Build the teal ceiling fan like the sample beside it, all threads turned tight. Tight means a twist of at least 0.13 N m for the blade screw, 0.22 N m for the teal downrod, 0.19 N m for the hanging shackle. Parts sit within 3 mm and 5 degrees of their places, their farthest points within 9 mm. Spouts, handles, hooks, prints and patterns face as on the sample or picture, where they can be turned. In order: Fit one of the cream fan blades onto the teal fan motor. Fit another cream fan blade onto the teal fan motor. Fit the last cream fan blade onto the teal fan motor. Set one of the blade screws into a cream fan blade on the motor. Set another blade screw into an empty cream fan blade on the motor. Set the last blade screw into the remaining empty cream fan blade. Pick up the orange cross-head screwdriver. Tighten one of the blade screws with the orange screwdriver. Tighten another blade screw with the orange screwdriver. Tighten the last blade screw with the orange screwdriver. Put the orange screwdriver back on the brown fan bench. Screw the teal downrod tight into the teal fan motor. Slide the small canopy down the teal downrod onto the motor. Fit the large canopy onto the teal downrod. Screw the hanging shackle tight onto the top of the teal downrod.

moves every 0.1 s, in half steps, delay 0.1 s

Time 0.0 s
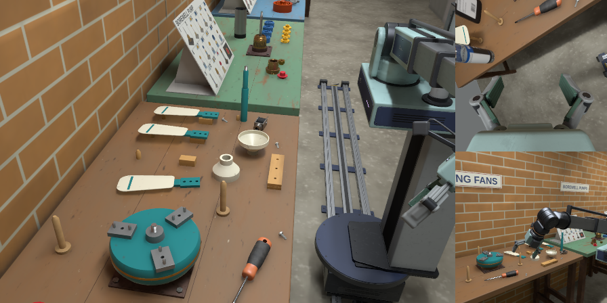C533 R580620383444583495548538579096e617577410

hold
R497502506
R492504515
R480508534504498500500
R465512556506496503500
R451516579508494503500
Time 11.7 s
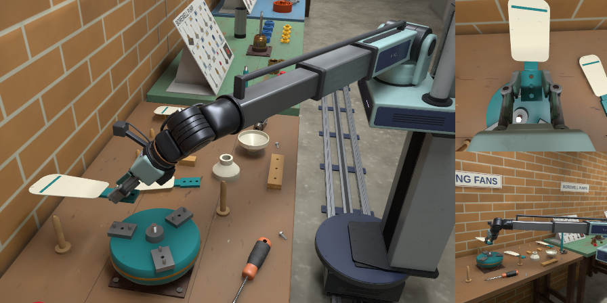C533 R445641421431571511516500599037e502601433

R496552479
R499540492
R500522498
hold
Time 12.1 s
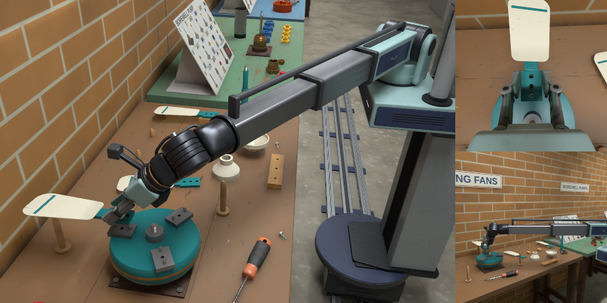C533 R443649415430571511516500599037e500609427

hold
hold
R502506500
R502514500
R502520500
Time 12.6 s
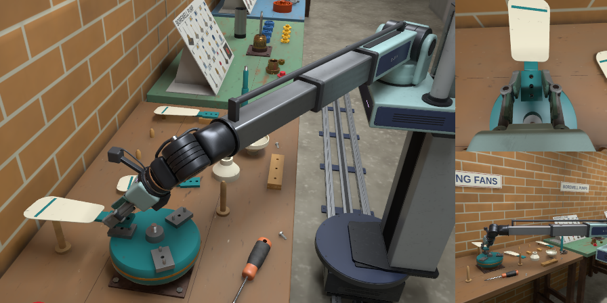C533 R443650415430571511515500599037e500610427

R500522500
R500522500
R500518500
R500512500
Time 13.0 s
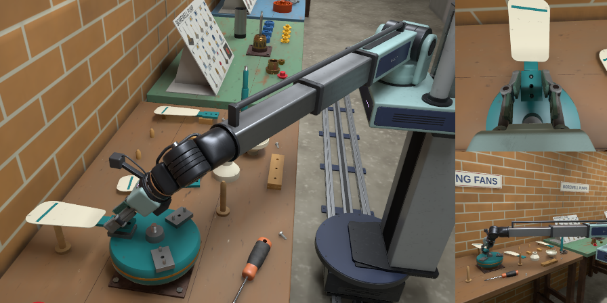C533 R444654415430571511515500599037e500613427

hold
hold
hold
R500500500500500500517
hold
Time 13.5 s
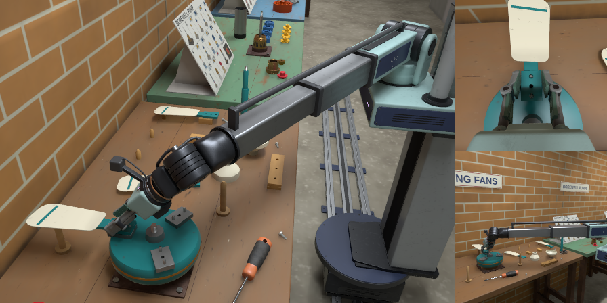C533 R444656415430571511515500599037e500615427

hold
hold
hold
hold
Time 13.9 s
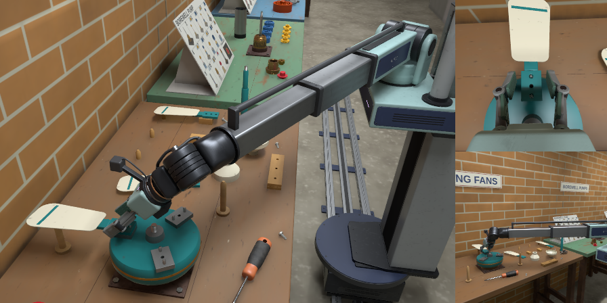C533 R444656415430571511515500599054e500615427

R500490500500500500508
R500480502
R501466506
R506458515500500498500
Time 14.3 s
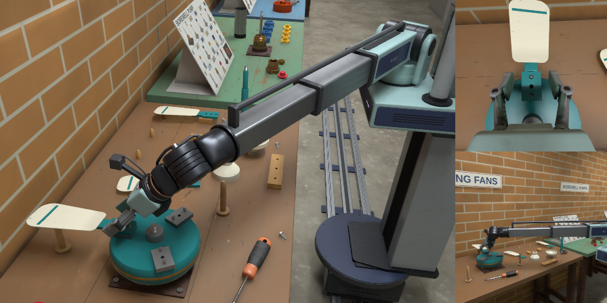C533 R444654415430571511515500599062e500613427

R516458536499498490500
R527466562498496482500
R538478589499492474500
R544488608498492468500
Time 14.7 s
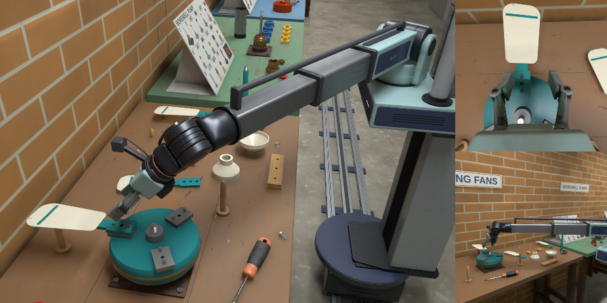C533 R447647422435576510514499599062e501606433

R549496618498490466500
R553504621498490464500
R553508621498490464500
R553512621498490462500
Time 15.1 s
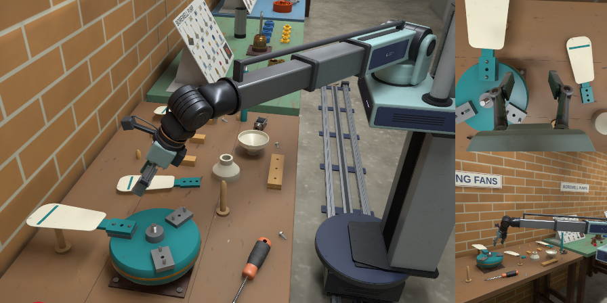C533 R455647442451587505508498600062e501599453

R553518619498490462500
R551522621500490462500
R551530619500490464500
R551538615498490464500
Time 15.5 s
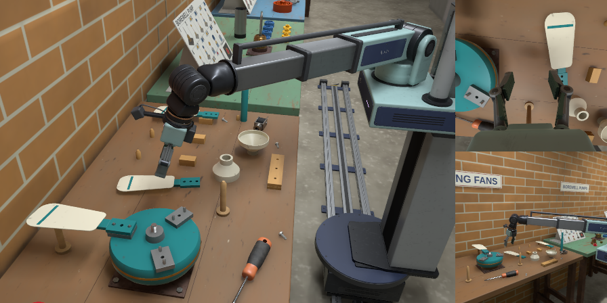C533 R464650463471596502501498600062e500597474

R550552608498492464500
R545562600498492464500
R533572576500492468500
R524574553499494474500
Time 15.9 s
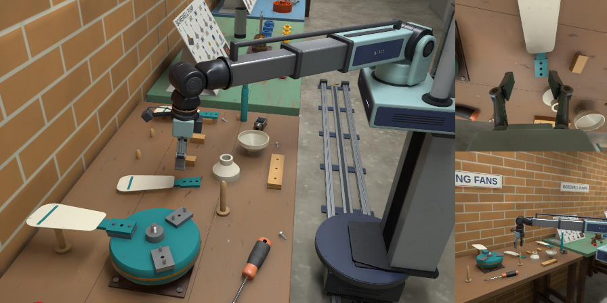C533 R472659481492600500496499600062e498602492

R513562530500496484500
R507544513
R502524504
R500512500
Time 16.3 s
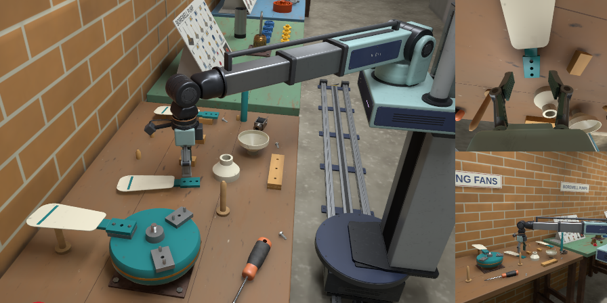C533 R475669486501600500493500600062e495611499

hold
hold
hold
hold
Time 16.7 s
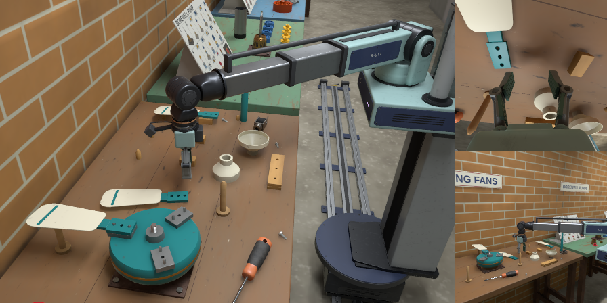C533 R475670486501600500493500600062e495612499

R495498489
R491496477
R479490451502500500500
R472484430
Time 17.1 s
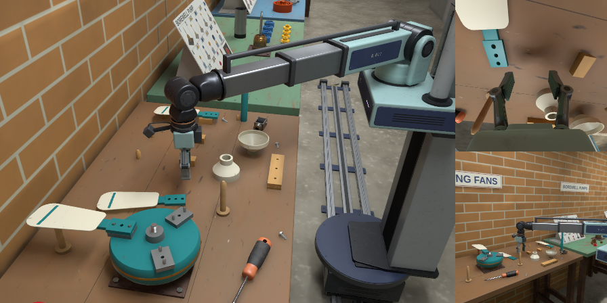C533 R474669484501600500493500600062e495612498

R467486422502500498500
R470494428502500498500
R479506451
R489516473
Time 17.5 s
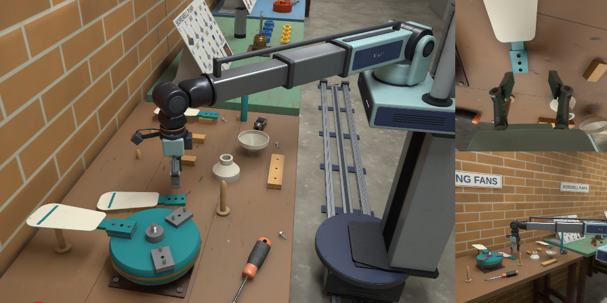C533 R468667472502600502493499600062e489610486

R497516490
hold
hold
hold
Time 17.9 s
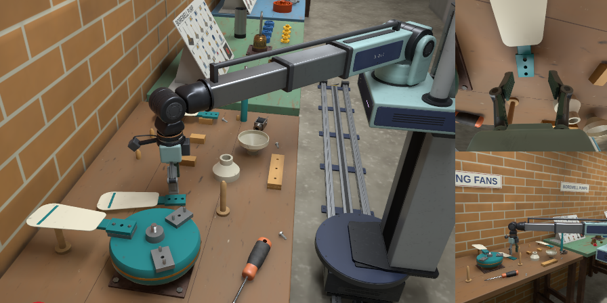C533 R468670469502600502493498600062e487612482

R497508494
R493520487502500502500
R492540481
R494554483
R495554489
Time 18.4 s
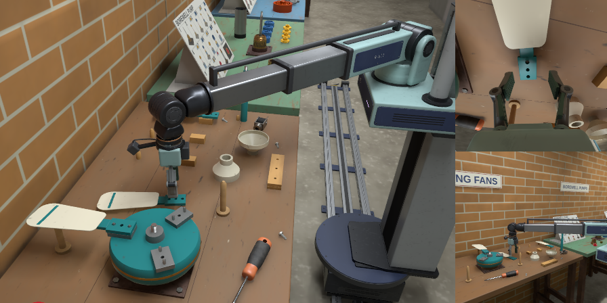C533 R467672468501600502493498600062e487615480

R498542496
R500524498
hold
R500504500
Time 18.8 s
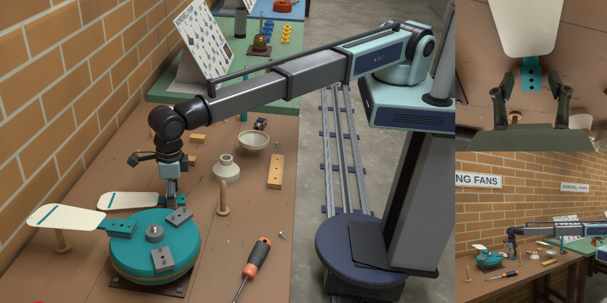C533 R466680466501600502493498600062e486622479

hold
hold
R500500500500500500460
R500500500500500500460
R500500500500500500460
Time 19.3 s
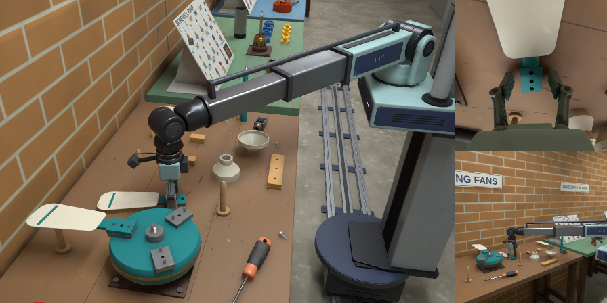C533 R466681466501600502493498600062e486622479

hold
R500500500500500500460
R500500500500500500490
R500500500500500500490
R500500500500500500490
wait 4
R500490500
